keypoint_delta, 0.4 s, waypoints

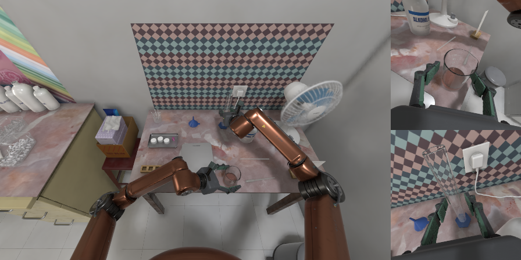R 180 619 641, -4 49 87, 100 0 4, 52. L 170 703 282, 80 52 30, 35 0 -94, 92. Camera 749, 0 78 63, 100 0 0

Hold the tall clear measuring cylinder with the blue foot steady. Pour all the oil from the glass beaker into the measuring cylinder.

R499503505505498501496498500 L505503502500501500499501500
